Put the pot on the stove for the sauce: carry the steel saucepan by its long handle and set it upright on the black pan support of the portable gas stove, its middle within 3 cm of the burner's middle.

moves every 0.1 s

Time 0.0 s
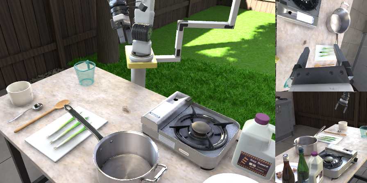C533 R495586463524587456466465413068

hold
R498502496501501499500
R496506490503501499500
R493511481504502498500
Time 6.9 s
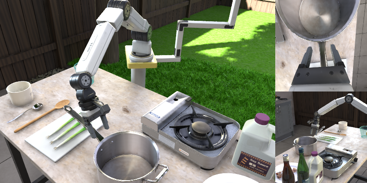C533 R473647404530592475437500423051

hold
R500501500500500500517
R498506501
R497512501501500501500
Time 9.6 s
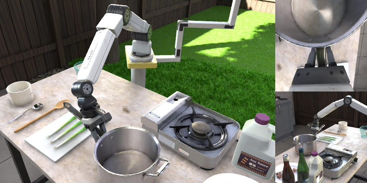C533 R474653403530593477438500422027

R500473500497501497500
R500481500
R500488499497500496500
R500491499
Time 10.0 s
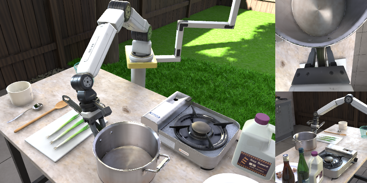C533 R474648403527594478437500422027

hold
hold
hold
R500495499495500494500
hold
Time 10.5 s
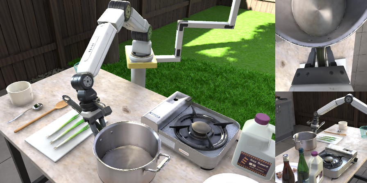C533 R474648403528593477437500422027

R500492500495500494500
R500489500
R501482500
R503477500
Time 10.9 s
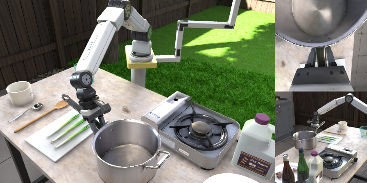C533 R474645403529593476437500422027

R507471502496498495500
R512467506497497495500
R520465511497496496500
R531468515497494497500
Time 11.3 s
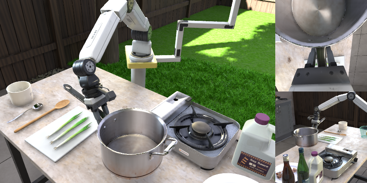C533 R477635405530593478439500420027

R540474519497492496500
R544480522497492496500
R545485523497492496500
R546488523497491496500
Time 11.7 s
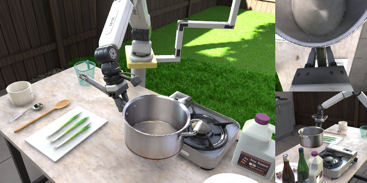C533 R494628414530594481448499414027

R547491523497491495500
R547493523497492495500
R547495523498492494500
R547496522498491494500
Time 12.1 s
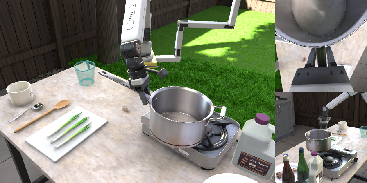C533 R515627424531594485460498408027

R544498521498492494500
R538500518498493495500
R532501515498495495500
R526502512498496494500
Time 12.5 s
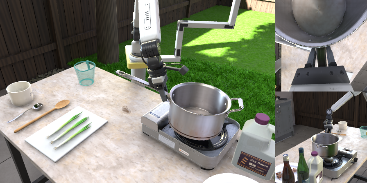C533 R533629432532594488471498404027

R520503509499496493500
R515504506499497494500
R510506505
R506506503
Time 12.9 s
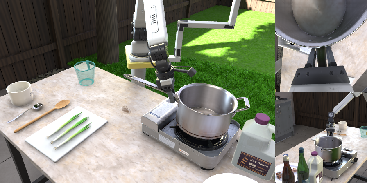C533 R541632436533594490476498403027

R503504501499499494500
R501502500
R500501500499500496500
R500501500500501499500
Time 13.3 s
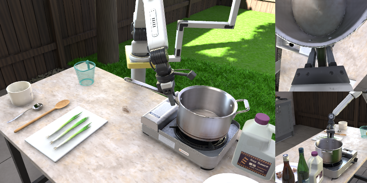C533 R542636436534594490476498403027

R500501500500500501500
R499501500
hold
hold
